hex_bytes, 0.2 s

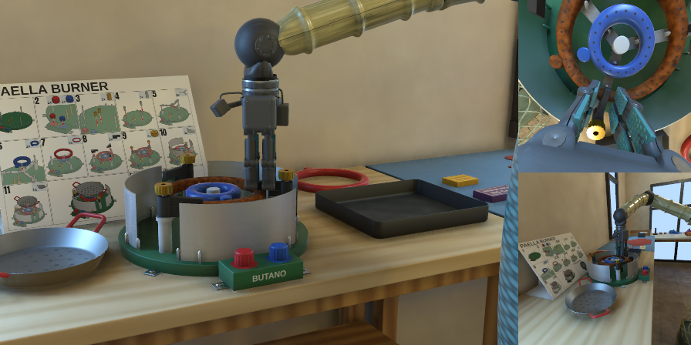R 3 304 1219, 0 100 0, 8 0 100, 28. Base. Camera 406, 0 24 97, 100 0 0

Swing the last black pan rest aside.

800800800800800800FA1800800800
